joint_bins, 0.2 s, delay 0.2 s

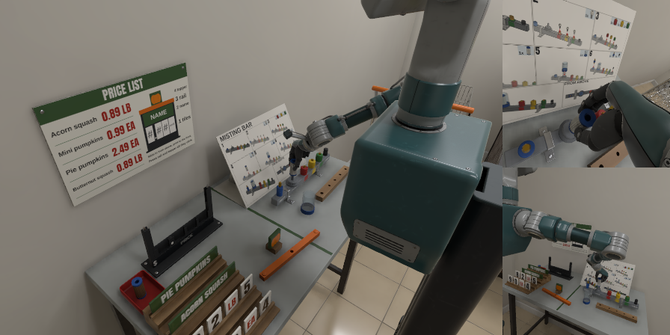R joints 59 80 -93 111 26 -56 112, 470 -395 145, 14 13 -98, 66 -75 0, 21, tips 15 26 124, 24 62 126, 7 63 125, -10 42 56, -22 42 51. Torso joints 886. Base. Camera -9 523 833, 49 -66 -57, -80 -60 0

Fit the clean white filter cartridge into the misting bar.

124 125 127 124 123 131 133 17 128 128 128 128 128 128 128 128 128 128 128 128 128 128 128 128 128 128 128
